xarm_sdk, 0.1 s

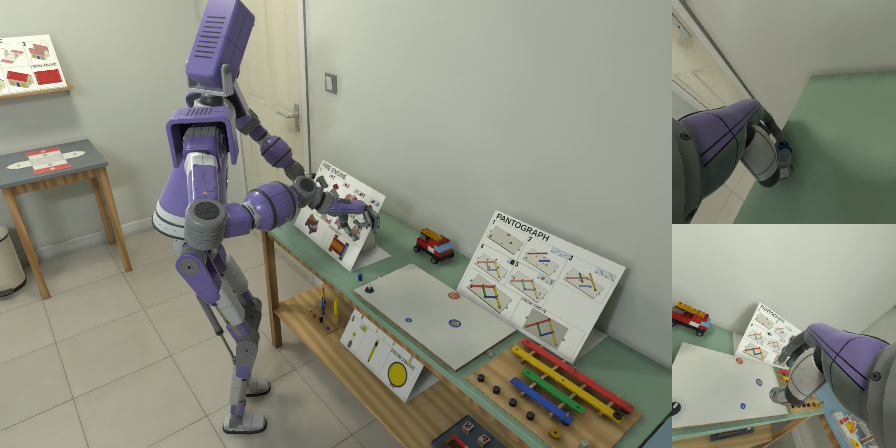R 457 -317 291, 40 -9 -91, 92 4 40, 42, tips 15 18 124, 24 75 125, 6 76 125, -10 40 66. L 345 516 -7, 18 -5 -98, -25 -97 0, 3, tips 18 -33 106, 18 -58 108, 6 -44 70, -10 -40 62. Base. Camera 265 -1497 981, 8 87 -48, 100 -10 -1
right.set_servo_cartesian([457.5, -316.7, 290.7, 156.4, 5.8, 89.9])
right.set_gripper_position(374)
right.move_thumb(15.1, 18.0, 124.0)
right.move_index(23.9, 75.0, 125.4)
right.move_middle(6.2, 75.6, 124.9)
right.move_ring(-9.8, 40.3, 66.1)
left.set_servo_cartesian([345.4, 516.4, -7.0, 179.9, -11.0, -14.7])
left.set_gripper_position(30)
left.move_thumb(18.0, -32.7, 106.4)
left.move_index(18.2, -58.4, 108.0)
left.move_middle(6.4, -43.7, 69.9)
left.move_ring(-9.9, -40.2, 62.1)
base.move(0.0, 0.0, 0.0)

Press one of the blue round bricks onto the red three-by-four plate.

right.set_gripper_position(371)
right.move_thumb(14.6, 17.6, 124.0)
right.move_index(24.3, 74.8, 125.4)
right.move_ring(-9.7, 40.3, 66.2)
left.set_servo_cartesian([345.4, 516.4, -2.0, 179.9, -11.0, -14.7])
left.set_gripper_position(0)
left.move_thumb(18.1, -38.3, 104.1)
left.move_index(19.4, -51.4, 104.7)
left.move_middle(6.4, -43.7, 67.4)
left.move_ring(-9.9, -40.2, 59.7)
base.move(0.1, -0.1, 0.0)
